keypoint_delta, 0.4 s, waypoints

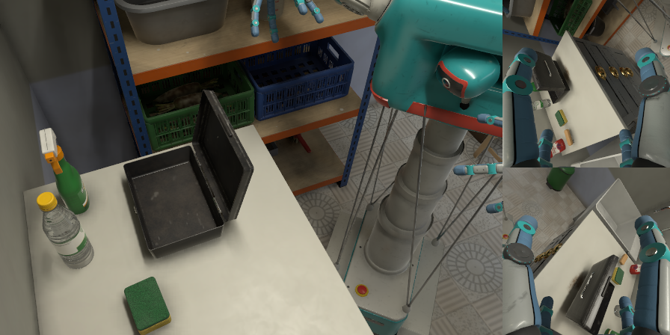R 73 528 802, 30 60 -74, -91 -7 -42, 126, tips 0 -73 123, 72 0 123, 0 72 123, -72 0 123. L 383 568 472, -52 67 53, 84 31 44, 126, tips 0 73 123, 73 0 123, 0 -73 123, -73 0 123. Camera 1781, 0 77 63, 100 0 0

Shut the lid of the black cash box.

R483512494476517503514501507t500512500i488500500m500488500r512500500
